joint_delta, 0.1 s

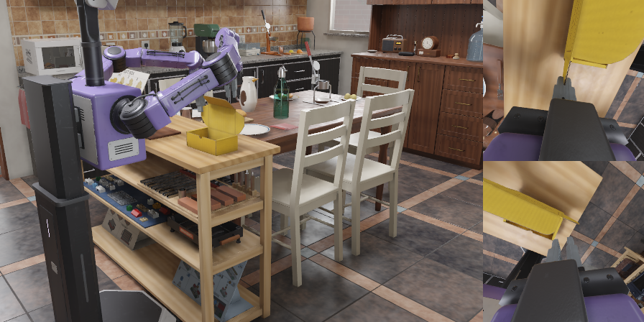R joints 122 26 78 76 -28 -115 52, 562 -107 244, 11 3 -99, 58 -82 4, 16. L joints 118 27 60 71 -22 -94 -27, 597 137 140, -2 -21 -98, -100 0 2, 2. Torso joints 671. Base. Camera -640 -1480 571, 64 70 -32, 74 -68 -1

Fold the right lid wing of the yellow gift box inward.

R421560572489481461243515 L499500500500499501499501 T501 B500500500
